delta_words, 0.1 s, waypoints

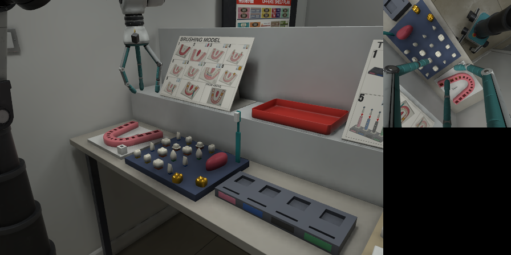R -178 211 943, 1 100 0, -94 1 35, 61, tips 0 -58 200, 23 13 199, -23 13 199. Base. Camera 466, -1 36 93, 100 3 0

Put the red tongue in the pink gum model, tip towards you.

R right 48 up 19 near 10 tipaway 1 cw 4 tipright 3 open 1t500500500i501500501m499500501 B500500500
